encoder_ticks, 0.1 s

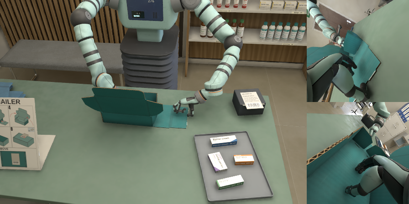R joints 98 22 -137 71 22 27 60, 499 -25 15, 4 0 -100, 8 100 1, 46, tips 12 10 105, 18 67 105, 4 68 105. L joints 31 53 -41 80 129 -57 -82, 485 241 7, 32 -22 -92, -1 97 -24, 29, tips 13 -10 91, 13 -66 92, 5 -37 62. Torso joints 317. Base. Camera 1462 311 967, -73 -15 -67, -17 98 -4
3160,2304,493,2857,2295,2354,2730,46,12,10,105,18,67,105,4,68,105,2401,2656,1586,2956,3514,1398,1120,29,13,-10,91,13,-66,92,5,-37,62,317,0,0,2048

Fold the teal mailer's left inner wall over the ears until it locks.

3136,2299,501,2839,2294,2355,2719,31,16,24,104,17,70,106,3,68,105,2400,2651,1600,2956,3542,1386,1118,14,14,-17,90,14,-66,91,5,-37,62,316,0,0,2048
